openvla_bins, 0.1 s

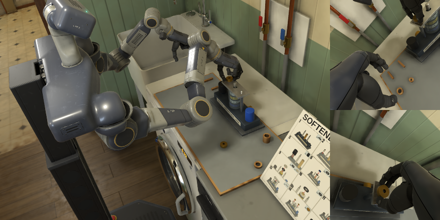R 271 -138 1372, 15 76 63, 99 -15 -4, 26, tips 14 27 124, 24 67 125, 6 69 125, -10 40 62, -21 39 56. L 90 -241 1474, 15 75 64, -98 19 0, 60, tips 15 -9 124, 24 -84 125, 7 -85 126, -10 -40 66, -21 -40 59. Base. Camera 1839, -15 -75 -64

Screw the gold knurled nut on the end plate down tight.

128 128 127 122 96 102 82 128 128 128 128 128 128 128 128 128 128 128 128 128 128 128 128 128 127 128 128 128 160 128 128 128 128 128 128 128 128 128 128 128 128 128 128 128 128 128 128
